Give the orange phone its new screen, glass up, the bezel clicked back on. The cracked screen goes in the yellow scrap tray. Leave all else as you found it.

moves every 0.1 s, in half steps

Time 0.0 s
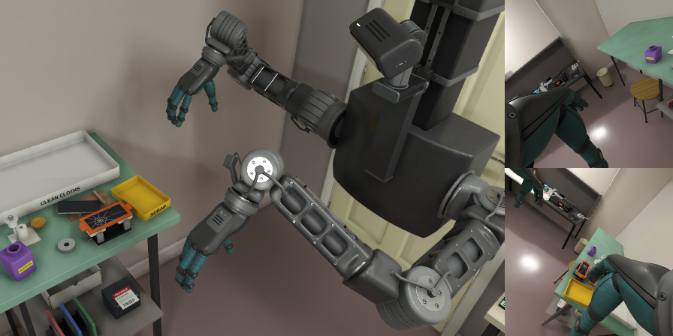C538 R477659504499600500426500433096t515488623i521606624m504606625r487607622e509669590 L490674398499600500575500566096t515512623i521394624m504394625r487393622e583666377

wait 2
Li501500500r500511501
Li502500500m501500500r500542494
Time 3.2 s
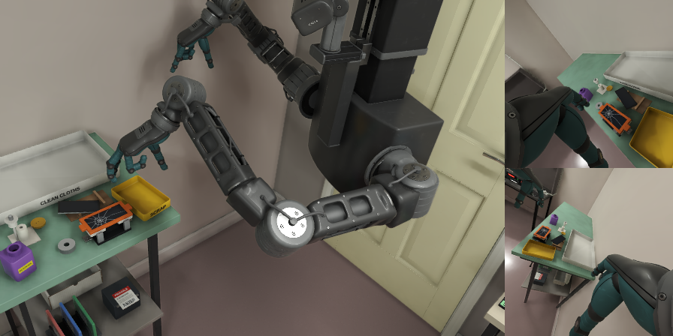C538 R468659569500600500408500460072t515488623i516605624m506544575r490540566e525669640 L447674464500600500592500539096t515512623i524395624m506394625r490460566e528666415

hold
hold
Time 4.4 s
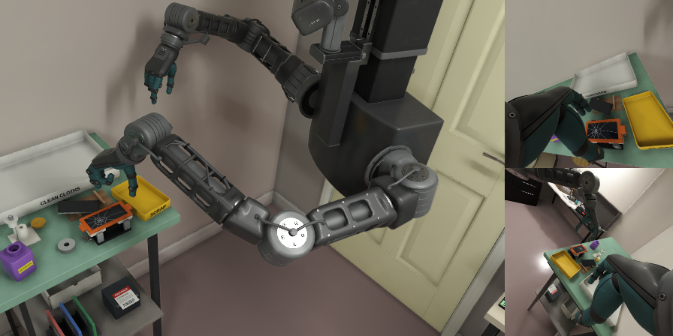C538 R447673545492600499461496408036t515512625i516581626m506544573r490540565e512659634 L432688464500600500591500459069t515494625i524410626m506411625r490460566e529671413

R447534439501444507500e448452461 L463536498499560502500
R447534441499446506500t500496500e447446454 L465540499499558502500t500503500m500498500r500500501
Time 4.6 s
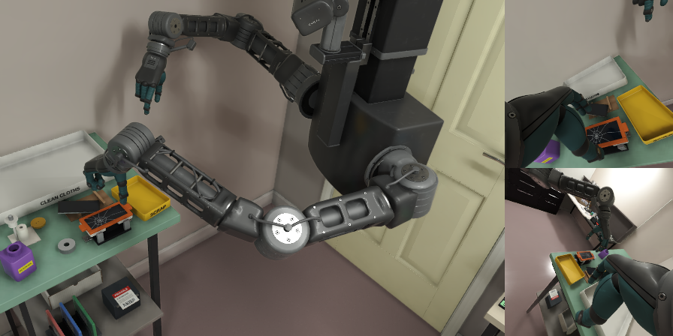C538 R441676538490600498481496402040t515509624i516585626m506544574r490540566e506654630 L428693464500600500580500440073t515497625i524409626m507409625r489460566e527672417

R448532443499446506500e445442444 L471542499500552500500
R448536441501444507500e438444430 L483544498500532500500
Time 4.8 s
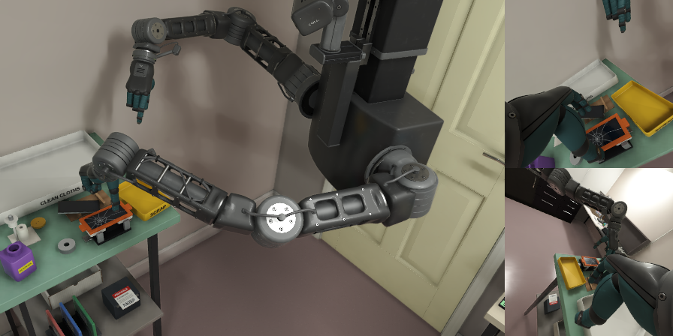C538 R435680532489599495502496400041t515508624i516585626m506544574r490540566e500647624 L425697464500600500568500427073t515497625i524409626m506409625r490460566e524671424

R447534441503444508500e436454417 L492540498
R447534441501444507500e432472407 L496526498
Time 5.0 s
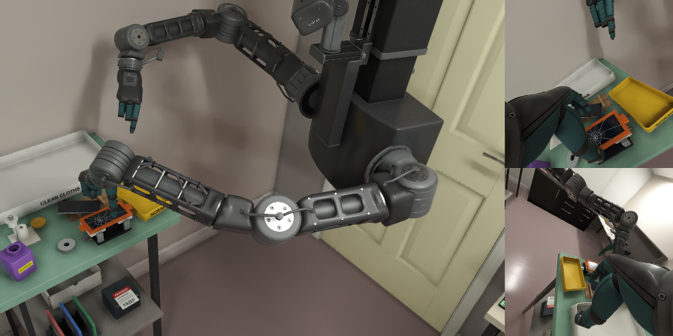C538 R429684525488599494523497403041t515508624i516585626m506544574r490540566e493642615 L425702464500600500567500426073t515497625i524409626m506409625r490460566e524672426

R447534441501446507500e433492401 L498510499
R447532441501446507500
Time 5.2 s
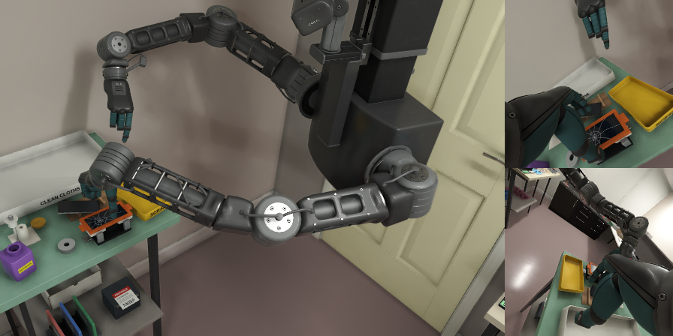C538 R424687518487599492543498410041t515508624i516585626m506544574r490540566e485641604 L424702464500600500567500426073t515497625i524409626m506409625r490460566e524672426

R450532442502448505500
R460526454500458504500e461500397
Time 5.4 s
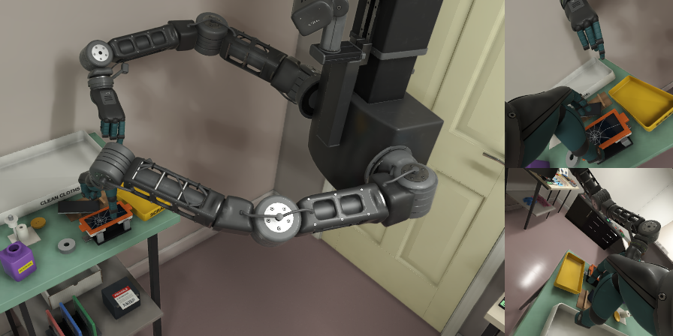C538 R419691512488599490559499419041t515508624i516585626m506544574r490540566e479642591 L424702464500600500567500426073t515497625i524409626m506409625r490460566e524672426

R471518468500470504500e479490419
R485506486500484504500e492488456
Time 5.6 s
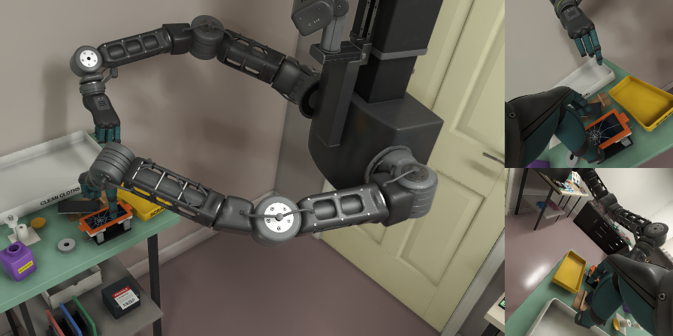C538 R416692509488599488567499425041t515508624i516585626m506544574r490540566e476641581 L424702464500600500567500426073t515497625i524409626m506409625r490460566e524672426

hold
R499500502
